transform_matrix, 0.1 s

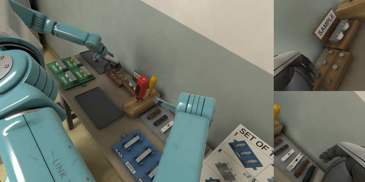R 406 -441 263, 0 0 -100, 100 0 0, 96, tips 15 -12 123, 21 106 124, 4 106 125. L 537 109 45, -1 1 -100, -92 39 1, 12, tips 17 -28 106, 18 -66 108, 6 -44 75. Base. Camera 42 -502 706, 56 44 -71, 73 -66 17
right matrix: -0.001 1.000 0.002 0.406 1.000 0.001 -0.002 -0.441 -0.002 0.002 -1.000 0.263; gripper: 0.096; thumb: 0.015 -0.012 0.123; index: 0.021 0.106 0.124; middle: 0.004 0.106 0.125
left matrix: -0.389 -0.921 -0.006 0.537 -0.921 0.389 0.006 0.109 -0.003 0.008 -1.000 0.045; gripper: 0.012; thumb: 0.017 -0.028 0.106; index: 0.018 -0.066 0.108; middle: 0.006 -0.044 0.075
base: 0.000 0.000 0.000

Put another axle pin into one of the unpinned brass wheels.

right matrix: -0.001 1.000 0.002 0.405 1.000 0.001 -0.002 -0.441 -0.002 0.002 -1.000 0.264
left matrix: -0.412 -0.911 0.001 0.542 -0.911 0.412 -0.002 0.098 0.002 -0.002 -1.000 0.045; thumb: 0.017 -0.027 0.106; middle: 0.007 -0.044 0.074
